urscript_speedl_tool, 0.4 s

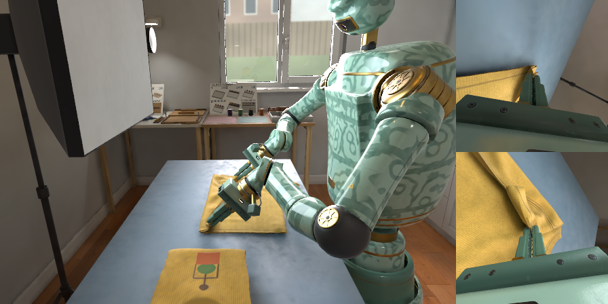R 31 425 1045, -74 67 3, -56 -64 52, 4. L -52 428 725, -74 67 1, -67 -74 2, 3. Base. Camera 461, -1 30 95, 100 2 0

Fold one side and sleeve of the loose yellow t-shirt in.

speedl(in_tool([0.001, -0.001, -0.001, 0.01, -0.01, 0.00]), a=5) # right
rq_move(241) # right
speedl(in_tool([0.001, -0.002, 0.000, 0.00, 0.00, 0.00]), a=5) # left
rq_move(255) # left
set_base([0.000, 0.000, 0.000])
